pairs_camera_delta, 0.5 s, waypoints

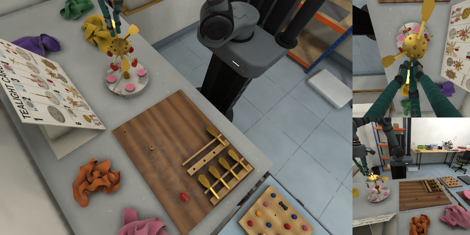R -224 -313 672, -9 45 89, -18 87 -46, 14. Base. Camera 700, 8 -45 -89

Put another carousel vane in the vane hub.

position x=-1 y=+4 z=+9 rotation rx=+0.0 ry=+0.0 rz=+0.0 grip=-6 | base forward=+0 left=+0 turn_left=+0.0
